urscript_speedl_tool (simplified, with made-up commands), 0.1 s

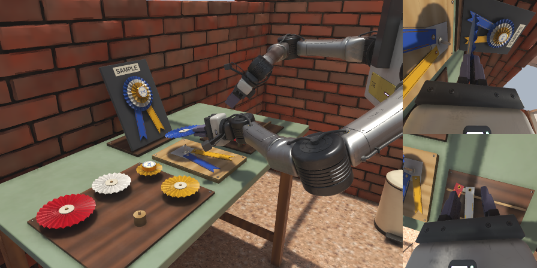R 118 349 1165, -60 79 14, 22 0 97, 43. L -10 381 931, -80 26 55, -22 -97 15, 5. Base. Camera 488, 0 39 92, 100 1 0

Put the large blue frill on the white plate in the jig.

right: speedl(in_tool([0.000, 0.000, 0.000, 0.00, 0.00, 0.00]), a=5)
right: rq_move(138)
left: speedl(in_tool([-0.018, 0.000, 0.007, 0.00, -0.02, 0.03]), a=5)
left: rq_move(239)
set_base([0.000, 0.000, 0.00])
